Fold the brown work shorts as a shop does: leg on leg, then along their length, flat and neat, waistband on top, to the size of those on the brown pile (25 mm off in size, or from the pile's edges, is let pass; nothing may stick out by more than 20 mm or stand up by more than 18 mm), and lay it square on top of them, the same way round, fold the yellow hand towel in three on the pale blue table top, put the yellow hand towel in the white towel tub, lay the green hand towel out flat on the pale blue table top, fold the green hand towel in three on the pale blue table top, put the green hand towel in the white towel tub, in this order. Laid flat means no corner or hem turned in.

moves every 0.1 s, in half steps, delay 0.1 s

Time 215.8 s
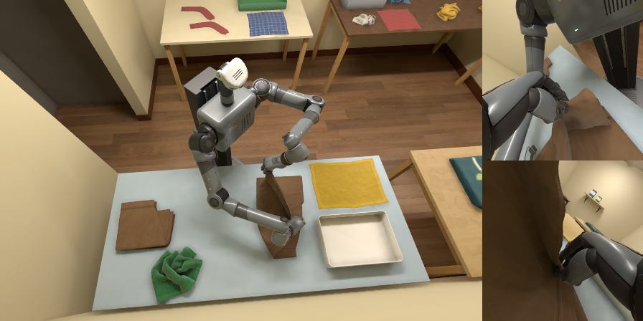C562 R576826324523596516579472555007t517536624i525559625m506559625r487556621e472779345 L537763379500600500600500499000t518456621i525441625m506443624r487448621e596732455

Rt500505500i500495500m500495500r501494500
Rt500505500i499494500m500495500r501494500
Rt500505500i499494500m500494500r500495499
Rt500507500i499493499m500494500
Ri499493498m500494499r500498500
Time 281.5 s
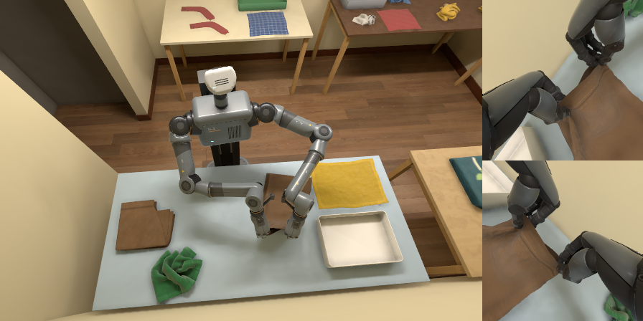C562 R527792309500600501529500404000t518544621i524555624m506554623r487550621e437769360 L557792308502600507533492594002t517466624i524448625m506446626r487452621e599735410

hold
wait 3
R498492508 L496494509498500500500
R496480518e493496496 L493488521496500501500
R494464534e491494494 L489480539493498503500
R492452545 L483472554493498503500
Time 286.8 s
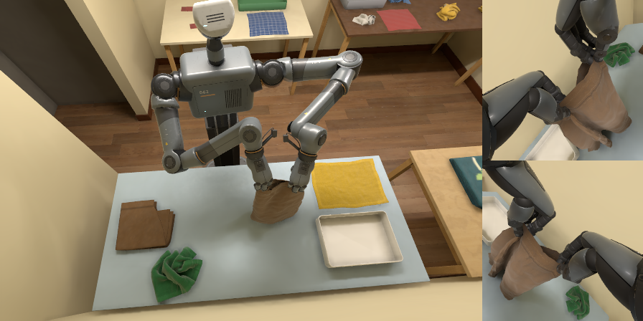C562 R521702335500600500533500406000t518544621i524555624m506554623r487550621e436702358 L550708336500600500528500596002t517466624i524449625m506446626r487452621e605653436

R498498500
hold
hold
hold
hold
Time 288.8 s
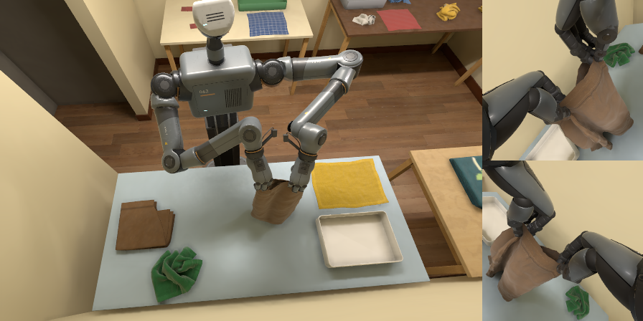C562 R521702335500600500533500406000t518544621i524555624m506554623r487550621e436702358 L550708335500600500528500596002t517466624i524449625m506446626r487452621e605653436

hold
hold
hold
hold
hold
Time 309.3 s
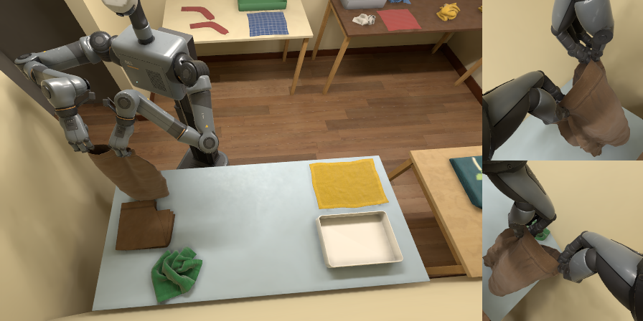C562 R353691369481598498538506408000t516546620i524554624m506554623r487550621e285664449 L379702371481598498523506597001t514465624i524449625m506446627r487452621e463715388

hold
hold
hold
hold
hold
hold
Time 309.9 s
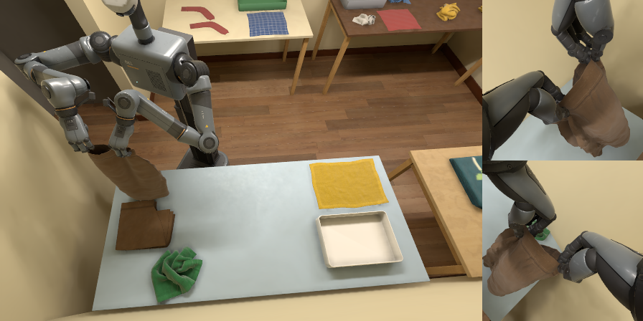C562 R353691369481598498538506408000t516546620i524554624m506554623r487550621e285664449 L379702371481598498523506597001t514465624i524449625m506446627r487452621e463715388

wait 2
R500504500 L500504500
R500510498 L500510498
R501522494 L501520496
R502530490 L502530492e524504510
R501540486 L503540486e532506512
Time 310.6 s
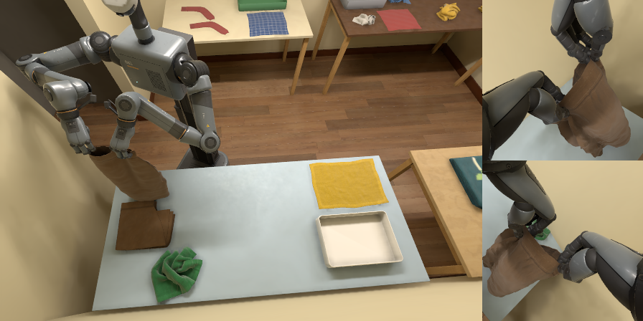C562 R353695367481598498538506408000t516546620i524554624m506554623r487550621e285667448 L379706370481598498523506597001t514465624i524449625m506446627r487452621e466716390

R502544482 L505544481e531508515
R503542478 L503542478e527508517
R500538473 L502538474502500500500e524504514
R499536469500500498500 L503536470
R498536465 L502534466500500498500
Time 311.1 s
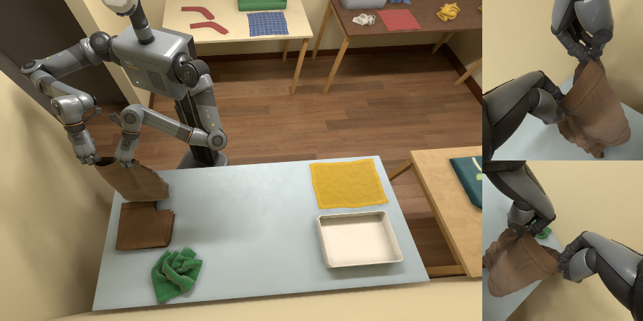C562 R353706361481598499538506408000t516546620i524554624m506554623r487550621e287672445 L380718363481598499523505597001t514465624i524449625m506446627r487452621e473718393

R497532460 L499530461
R497530458499498498500 L498528456499500498500
R496526456 L498526456
R495524458497500497500 L497524458496500499500
R495522458495500497500 L495520458494498499500
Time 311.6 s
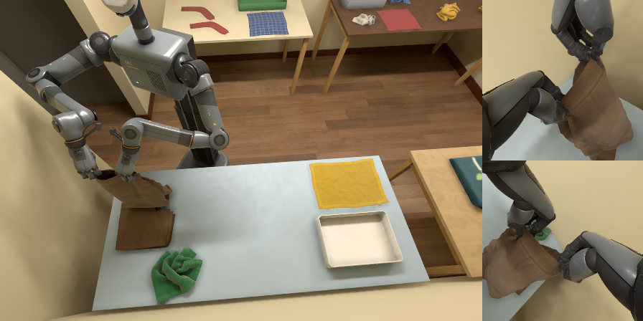C562 R352715349483599498538505408000t516546620i524554624m506554623r487550621e291677440 L379726352483599498523506597001t514465624i524449625m506446627r487452621e474717393

R493522457493500496500 L495518458493498496500
R490518457493498496500 L493516457493500496500
R490518457493498496500 L493516457495500497500
R491514459492500498500e511504488 L493512459494498499500
R493510468494500499500 L494510466494498499500
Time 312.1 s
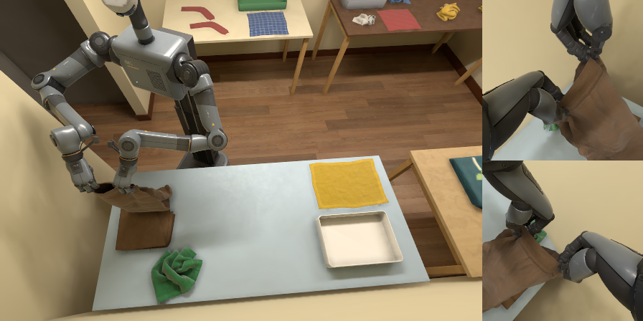C562 R350720337486599492539498408000t516546620i524554624m506554623r487550621e295680437 L377730339486599493522510597001t514465624i524449625m506446627r487452621e472716391

R497504479 L497506479496500499500
R499502487 L498502489
R499498496498500500500 L499498496
hold
hold
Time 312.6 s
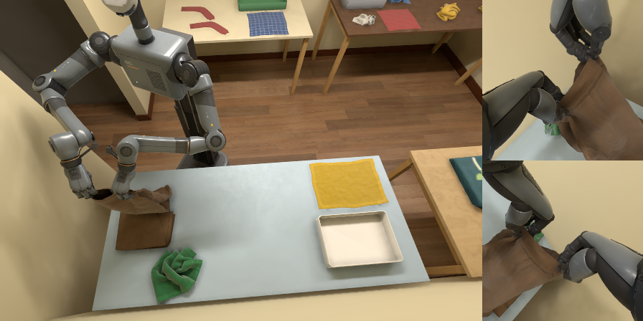C562 R349721333487599491539497408000t516546620i524554624m506554623r487550621e296680435 L376731336487599491522512597001t514465624i524449625m506446627r487452621e471715390

hold
R500500500
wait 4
R497498497499500498500 L499498496498500500500
R494496490 L496496489499500498500
R490496479497500497500 L492492480497500497500
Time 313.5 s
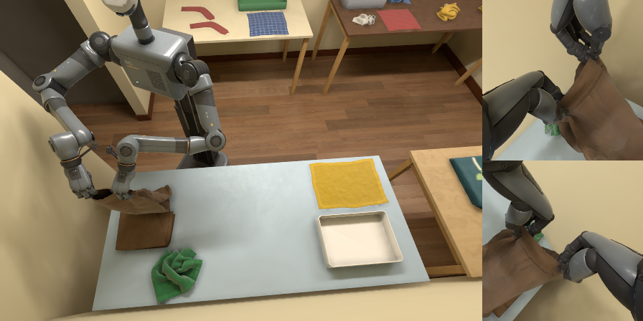C562 R349721333487599490539496408000t516546620i524554624m506554623r487550621e296680435 L376731335487599490522512597001t514465624i524449625m506446627r487452621e470715390

R486494470495498495500 L488492473495500495500e484484480
R483496465495498495500 L487490466495500495500
R482496461495500495500 L487490460495498495500
R482496461495500495500 L487492460495500495500
R484494461495498495500 L486492462493500494500
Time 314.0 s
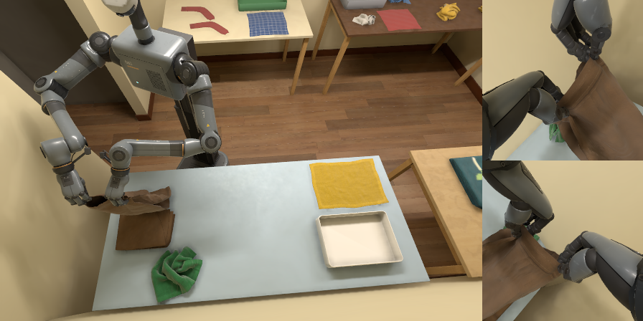C562 R345720324492599486539491409000t516546620i524554624m506554623r487550621e299681432 L373729326492599486522515596001t514465624i524449625m506446627r487452621e465711385

R484496461493500494500 L486492462493500494500
R484498461493500494500 L486494462493500494500
R484500461493500494500 L486496462493500494500
R485500460491500494500 L487496460493500496500
R485502460491500494500 L489496460493500496500
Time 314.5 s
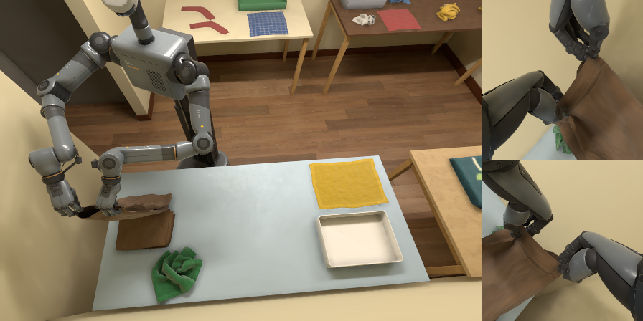C562 R341720313497598481539484410000t516546621i524554624m506554623r487550621e304681428 L369728315497598481523519595001t514465624i524449625m506446627r487452621e458707381

R486502462493500494500 L489496460491500494500
R486500464493500494500 L490496465491500494500
R489500469493500496500 L491498469493500496500
R493502478495500497500 L493498478e488486491
R495500487 L497498487498500500500
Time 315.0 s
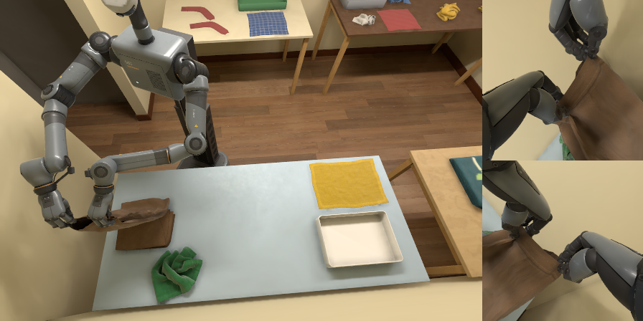C562 R338721302502597475539476411000t516545621i524554624m506554623r487550621e310681423 L366727305502597475524524594001t514465624i524449625m506446627r487452621e452703378

R497498495498500500500 L499498494498500500500
R500498500
hold
hold
hold
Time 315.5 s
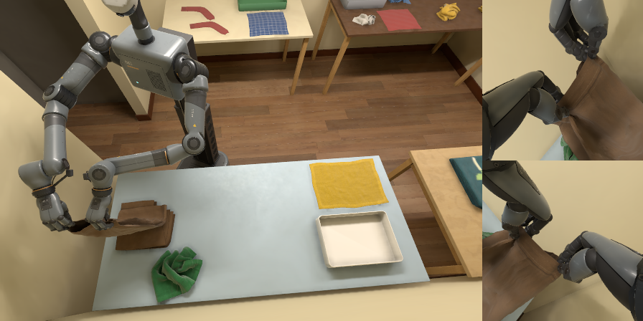C562 R337721301502597474538475411000t516545621i524554624m506554623r487550621e311681423 L365727303502596474524525594001t514465624i524449625m506446627r487452621e451703378

hold
hold
hold
hold
hold
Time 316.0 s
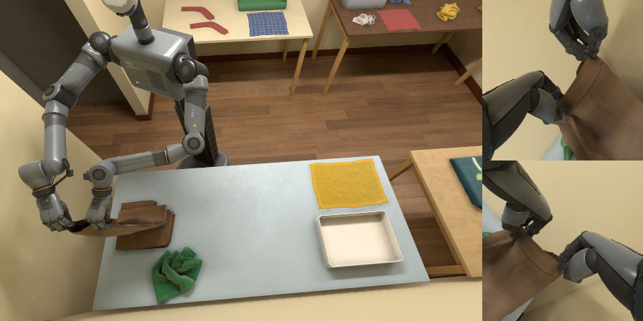C562 R337721301502597474538475411000t516545621i524554624m506554623r487550621e311681423 L365727303502597474524525594001t514465624i524449625m506446627r487452621e452703378

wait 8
L502496500
R502496500500500498500 L504494501500500498500
R504494499501500496500 L506492499501500496500
R507494497499500496500 L506490499499500496500
R507494497499500496500 L507488497499500496500
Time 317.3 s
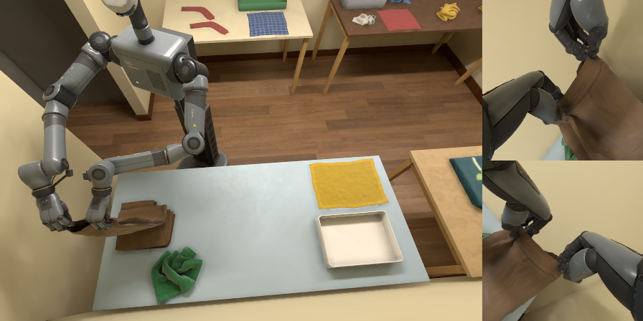C562 R338721301504597474538475411000t516545621i524554624m506554623r487550621e311681422 L366726303504597474524524594001t514465624i524449625m506446627r487452621e452702378

R507496496501500496500 L507488496501500496500
R508496494501500494500 L506490493501500496500
R506496493499500494500 L506492493499500494500
R504498493 L504494493
R502498492500500498500 L502496492501500496500
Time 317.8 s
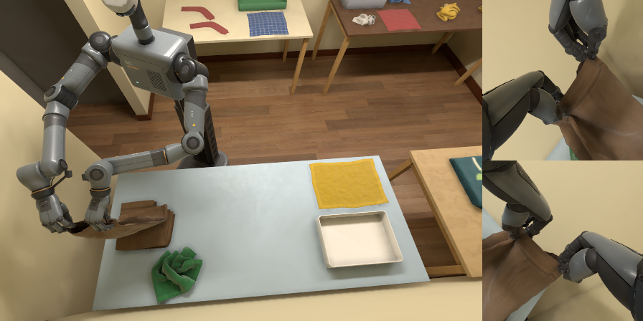C562 R340720299508596474537473411000t516545621i524554624m506554623r487550621e314681421 L368724301508596474525523594001t514465624i524449625m506446627r487452621e451700377

R500500492500500498500 L502496492
R500500490 L502498490
R503500488499500498500 L501500488
R501500486 L501500486500500498500
R499502485 L503500486
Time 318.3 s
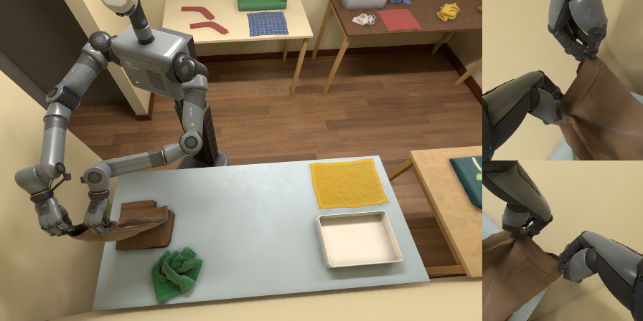C562 R340720296510596474536472411000t516545621i524554624m506554623r487550621e319680418 L368724298510596475525522594001t514465624i524449625m506446627r487452621e449699376

R501504488 L501500488
R502502492 L502500492498500500500
R501500496 L501500496
hold
hold
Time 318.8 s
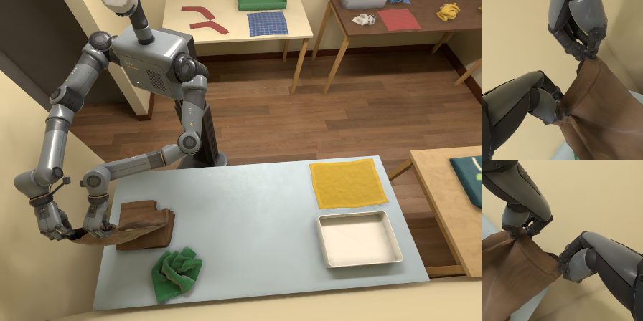C562 R340721293510596474536472411000t516545621i524554624m506554623r487550621e323679415 L368725296510596475525522594001t514465624i524449625m506446627r487452621e448698376

hold
R500500500500500498500
R500500500
hold
hold
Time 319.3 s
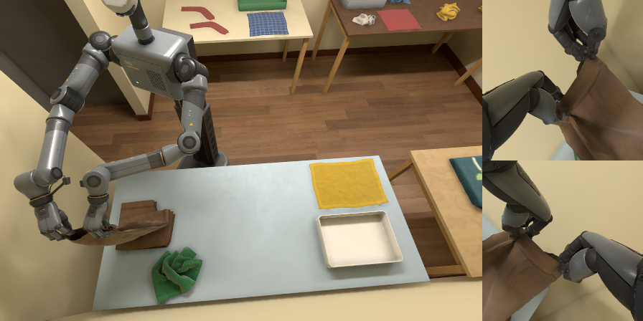C562 R340721293511596475536472411000t516545621i524554624m506554623r487550621e323678415 L368725296510596475525522594001t514465624i524449625m506446627r487452621e448698376

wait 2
R500498502
hold
R500506502e498502500 L500506500e499504498
R500520502e498516500 L500520500e499518498
R500536500e500532500 L502536500e500534500
R500550500e502542499 L500546500e500542500
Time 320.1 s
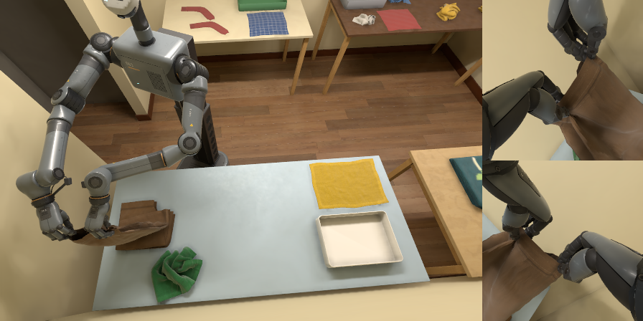C562 R340726293511596475536472411000t516545621i524554624m506554623r487550621e323682415 L368730296510596475525522594001t514465624i524449625m506446627r487452621e448702376

R500548500e502544500 L500546500e500542500
R500540500e500540500 L500540502e498540500
R500536502e500538500 L500536502e498540500
R500534502e500538500 L501534502e498538500
R500534502e500538500 L501534502e500536498
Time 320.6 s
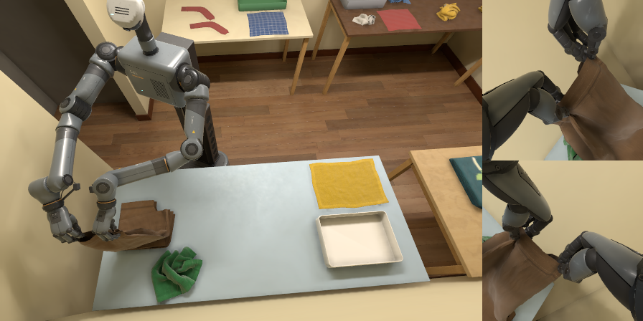C562 R340738293511596475536472411000t516545621i524554624m506554623r487550621e324693415 L368741295510596475525522594001t514465624i524449625m506446627r487452621e448713376

R500536500e500538500 L500536502e500536498
R500534500e498538500 L500534500e499538498
R500522500e496532501 L500522500e499532498
R500508502
L501498502
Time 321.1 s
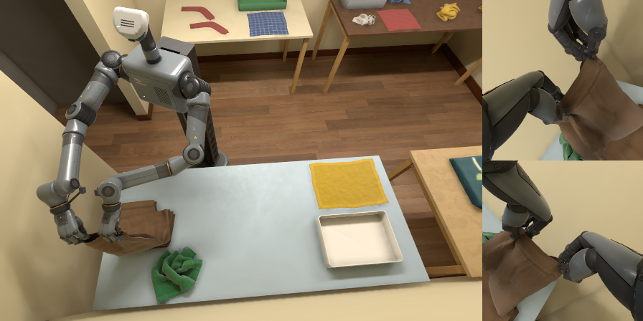C562 R340745293511596475536472411000t516545621i524554624m506554623r487550621e323702415 L368749295510596475525522594001t514465624i524449625m506446627r487452621e448722376

hold
hold
hold
hold
R500500500
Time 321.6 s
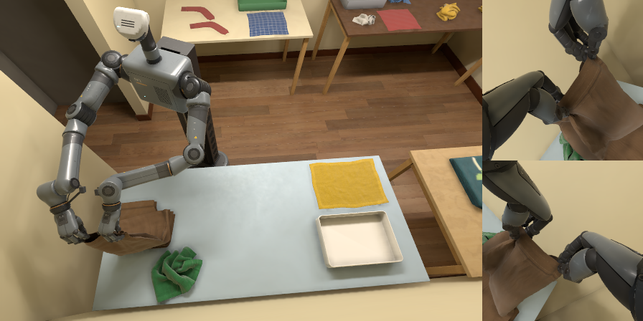C562 R340745293511596475536472411000t516545621i524554624m506554623r487550621e323701415 L368748295510596474525522594001t514465624i524449625m506446627r487452621e448722376

hold
hold
hold
hold
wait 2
R500492502 L500494502
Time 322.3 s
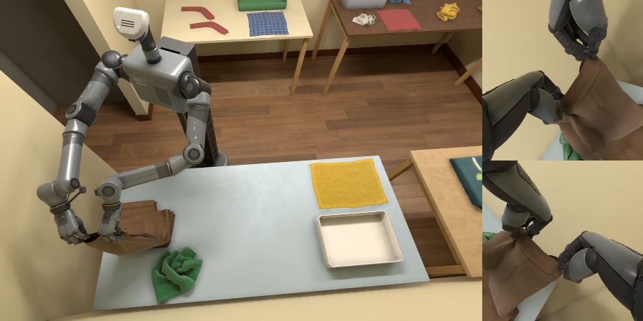C562 R340745293511596475536472411000t516545621i524554624m506554623r487550621e323701415 L368748296510596474525522594001t514465624i524449625m506446627r487452621e448722376

R500480502e500482500 L500480502e498482500
R500466500e502464499 L500466502e498464500
R501454502e500456500 L501454502e498454500
R501446502e498454501 L501446502e499452498
R500448502e498454500 L502446500e499454498
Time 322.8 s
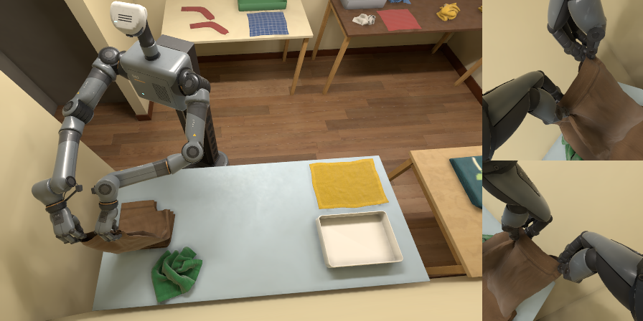C562 R340736293511596475536472411000t516545621i524554624m506554623r487550621e323692415 L368740296510596475525522594001t514465624i524449625m506446627r487452621e448713375

R500454502e498456500 L500452500e498456500
R500456500e500456500 L500456500e498456500
R500458500e500456500 L500458502e500456500
R500456502e500458500 L501456502e500456500
R500454502e500456500 L501454502e500454500
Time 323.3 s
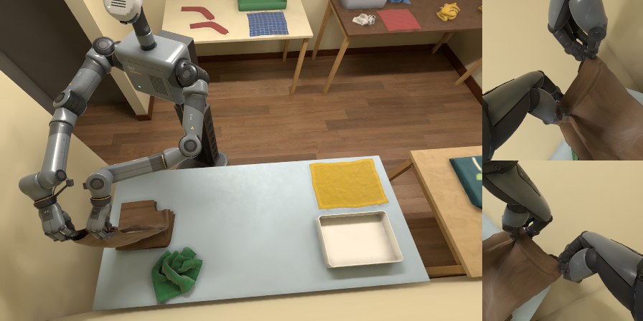C562 R340724293511596475536472411000t516545621i524554624m506554623r487550621e323680415 L368728296510596475525522594001t514465624i524449625m506446627r487452621e448701376

R501456502e500456500 L501454502e498454500
R502464500e502458500 L500462502e500458500
R500478500e502470499 L500476500e500468502
R500490500
hold
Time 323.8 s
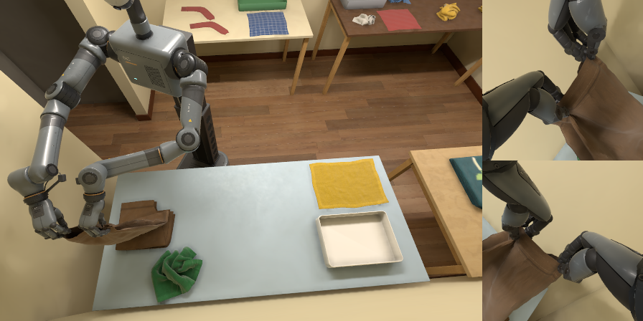C562 R340715293511596475536472411000t516545621i524554624m506554623r487550621e323671415 L368718296510596475525522594001t514465624i524449625m506446627r487452621e448691376

hold
hold
hold
R501494506 L501494506
R500492508501500502500 L500492508502500500500
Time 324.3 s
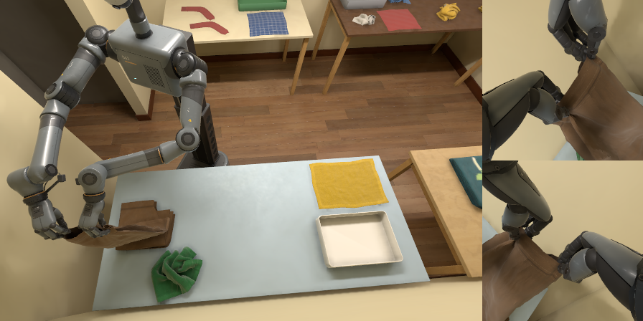C562 R340715293511596475536472411000t516545621i524554624m506554623r487550621e322672416 L368719295510596475525522594001t514465624i524449625m506446627r487452621e448692376

R500488510 L501488513
R501480515503500503500 L500482516503500503500
R501476523505500505500 L501480523505500505500
R502470527504500507500 L500474529506500508500
R503466533506500508500 L500470537506500508500
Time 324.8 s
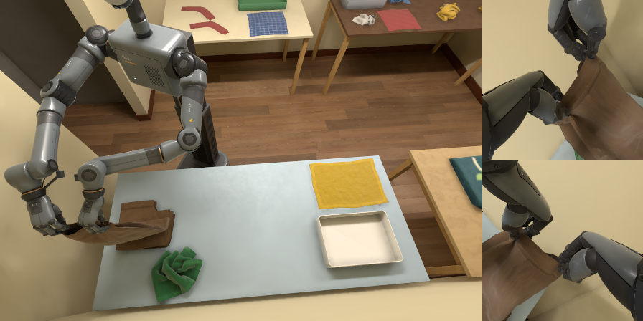C562 R340710297507597478537477410000t516545621i524554624m506554623r487550621e316670418 L368715300507597478525520595001t514465624i524449625m506446627r487452621e450692376

R503464542508500508500 L500470543508500508500
R504464546508500510500 L501472548508498510500
R503468548508500510500 L501476549510498511500
R503476550508500508500 L500484553508500508500
R504482552509500506500 L500488553507502506500
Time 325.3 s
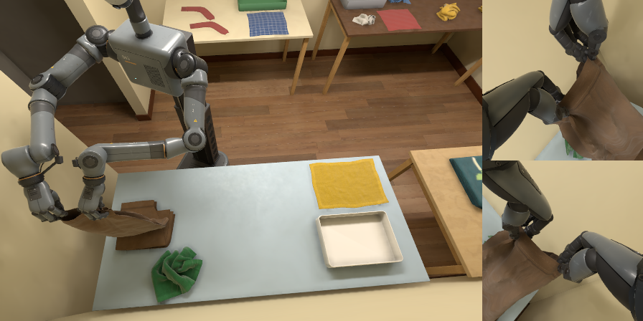C562 R341702309498599484538486409000t516546620i524554624m506554623r487550621e306667424 L368708312499599485522515596001t514465624i524449625m506446627r487452621e454695377

R503484556507500506500 L501490556507500506500e515510506
R503486558507500504500e464486531 L501490558507500504500
R504488561507500504500 L503494558505500503500
R506488561507500504500 L503494558505500503500
R504490561507500504500 L502494560505500503500
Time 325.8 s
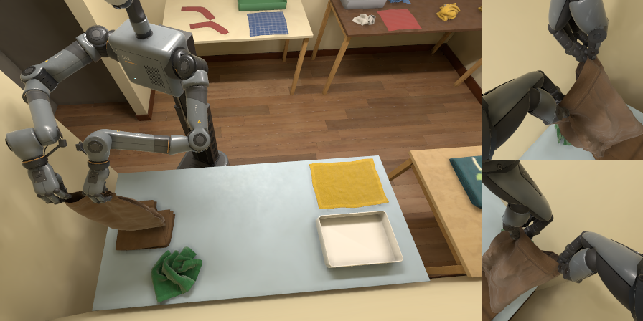C562 R341698324494599490538493408000t516546620i524554624m506554623r487550621e296664433 L369706328494599490522511597001t514465624i524449625m506446627r487452621e458699380

R504492561507500504500 L501494560507502504500
R504494561507500506500 L501496560507502504500
R502496560505500505500 L501498560505500503500
R501498560504500501500 L499498559503500503500
R498500561504500499500 L497500559504500501500
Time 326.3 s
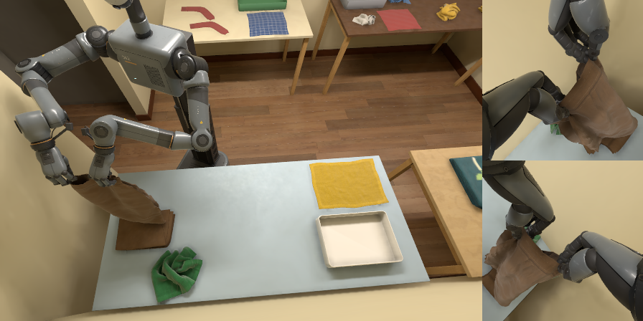C562 R342697341489599495538499408000t516546620i524554624m506554623r487550621e289663442 L369706344490599495522507597001t514465624i524449625m506446627r487452621e458704383

R499500559504500501500 L497500559e497508505
R499500559504500501500 L499500557502500499500
R499500557 L500502555
R500502553504500501500e484490535 L498502551504502501500
R500502545e487490530 L498502545
